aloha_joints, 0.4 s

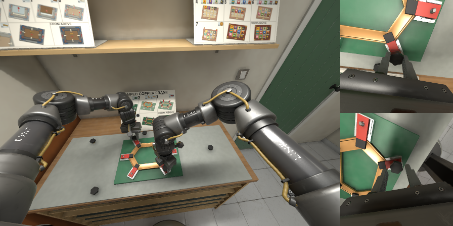R joints 95 -13 -118 96 -61 2 -119, 404 60 90, 0 0 -100, -68 -74 0, 44. L joints 87 31 -109 81 -70 1 148, 572 287 78, -1 0 -100, -14 99 0, 30. Torso joints 844. Base. Camera 134 9 689, 76 8 -65, 10 -99 0
[1.525, 0.548, -1.896, 1.409, -1.223, 0.022, 2.579, 0.27, 1.662, -0.234, -2.053, 1.672, -1.060, 0.037, -2.074, 0.40, 0.844, 0.000, 0.000, 0.000]

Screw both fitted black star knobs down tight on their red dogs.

[1.518, 0.542, -1.897, 1.401, -1.219, 0.020, 2.577, 0.23, 1.643, -0.239, -2.068, 1.658, -1.052, 0.024, -2.082, 0.40, 0.844, 0.000, 0.000, 0.000]
